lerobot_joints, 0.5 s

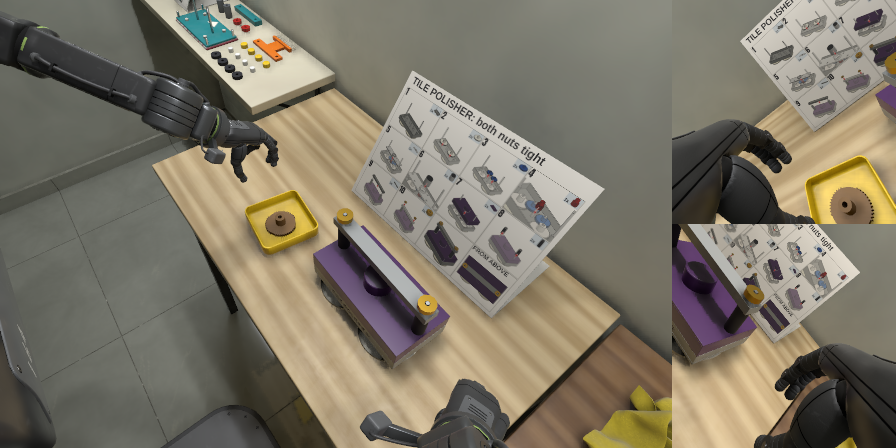R joints 27 66 -70 119 14 -45 61, 402 -230 173, 0 0 -100, 96 26 0, 42, tips 13 12 104, 20 67 106, 6 67 105, -8 34 56, -18 33 50. L joints 22 68 -60 119 12 -53 77, 429 284 195, 5 -3 -100, -99 -10 -4, 50, tips 13 -8 104, 20 -71 106, 5 -70 105, -9 -34 55, -18 -33 50. Torso joints 942. Base. Camera 213 -239 724, 38 49 -79, 80 -60 0
{"right_j1.pos": 26.5, "right_j2.pos": 65.7, "right_j3.pos": -70.0, "right_j4.pos": 119.3, "right_j5.pos": 13.7, "right_j6.pos": -45.1, "right_j7.pos": 61.3, "right_grip.pos": 52, "right_thumb_x.pos": 13.0, "right_thumb_y.pos": 12.2, "right_thumb_z.pos": 104.3, "right_index_x.pos": 19.6, "right_index_y.pos": 66.6, "right_index_z.pos": 105.7, "right_middle_x.pos": 5.8, "right_middle_y.pos": 66.6, "right_middle_z.pos": 105.3, "right_ring_x.pos": -8.2, "right_ring_y.pos": 33.6, "right_ring_z.pos": 55.6, "right_little_x.pos": -18.3, "right_little_y.pos": 33.0, "right_little_z.pos": 49.6, "left_j1.pos": 21.8, "left_j2.pos": 68.3, "left_j3.pos": -60.4, "left_j4.pos": 119.0, "left_j5.pos": 11.9, "left_j6.pos": -52.9, "left_j7.pos": 77.2, "left_grip.pos": 62, "left_thumb_x.pos": 12.5, "left_thumb_y.pos": -8.2, "left_thumb_z.pos": 104.5, "left_index_x.pos": 19.7, "left_index_y.pos": -71.0, "left_index_z.pos": 105.7, "left_middle_x.pos": 5.5, "left_middle_y.pos": -70.3, "left_middle_z.pos": 105.1, "left_ring_x.pos": -8.7, "left_ring_y.pos": -33.5, "left_ring_z.pos": 55.4, "left_little_x.pos": -17.8, "left_little_y.pos": -32.8, "left_little_z.pos": 49.9, "t1.pos": 942.0, "forward.pos": 0.0, "left.pos": 0.0, "turn_left.pos": 0.0}

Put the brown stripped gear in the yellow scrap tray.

{"right_j1.pos": 26.5, "right_j2.pos": 65.7, "right_j3.pos": -70.0, "right_j4.pos": 119.3, "right_j5.pos": 13.7, "right_j6.pos": -45.2, "right_j7.pos": 61.4, "right_grip.pos": 52, "right_thumb_x.pos": 13.0, "right_thumb_y.pos": 12.2, "right_thumb_z.pos": 104.4, "right_index_x.pos": 19.5, "right_index_y.pos": 66.6, "right_index_z.pos": 105.8, "right_middle_x.pos": 5.8, "right_middle_y.pos": 66.5, "right_middle_z.pos": 105.3, "right_ring_x.pos": -8.2, "right_ring_y.pos": 33.5, "right_ring_z.pos": 55.6, "right_little_x.pos": -18.0, "right_little_y.pos": 33.1, "right_little_z.pos": 49.0, "left_j1.pos": 21.9, "left_j2.pos": 68.8, "left_j3.pos": -60.3, "left_j4.pos": 119.7, "left_j5.pos": 12.5, "left_j6.pos": -53.1, "left_j7.pos": 77.1, "left_grip.pos": 62, "left_thumb_x.pos": 12.6, "left_thumb_y.pos": -7.4, "left_thumb_z.pos": 104.4, "left_index_x.pos": 19.7, "left_index_y.pos": -71.2, "left_index_z.pos": 105.7, "left_middle_x.pos": 5.4, "left_middle_y.pos": -70.3, "left_middle_z.pos": 105.0, "left_ring_x.pos": -8.7, "left_ring_y.pos": -33.5, "left_ring_z.pos": 55.3, "left_little_x.pos": -18.1, "left_little_y.pos": -32.8, "left_little_z.pos": 49.4, "t1.pos": 942.0, "forward.pos": -0.2, "left.pos": 0.0, "turn_left.pos": 0.0}
